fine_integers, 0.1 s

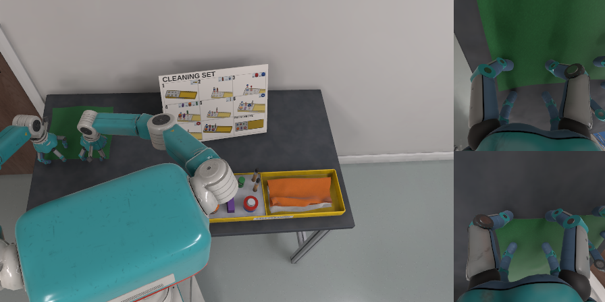R 511 18 819, 7 14 -99, 90 42 12, 70, tips 0 -42 123, 41 0 123, 0 42 123, -41 0 123. L 556 151 818, -4 -15 -99, 44 -89 12, 69, tips 0 41 123, 41 0 123, 0 -41 123, -42 0 123. Base. Camera -320 -69 2167, 41 -26 -87, -41 -91 8
51073,1844,81940,-16630,-26335,-2431,6997,0,-4184,12289,4134,0,12316,0,4153,12298,-4134,0,12291,55563,15071,81799,29211,6721,-1113,6923,0,4136,12342,4117,0,12306,0,-4127,12313,-4167,0,12307,0,0,0

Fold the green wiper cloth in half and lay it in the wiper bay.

51040,1854,81752,-16633,-26334,-2424,7037,0,-4203,12292,4168,0,12320,0,4182,12301,-4167,0,12295,55620,15053,81657,29214,6712,-1095,6934,0,4156,12343,4148,0,12310,0,-4126,12319,-4125,0,12312,0,0,0
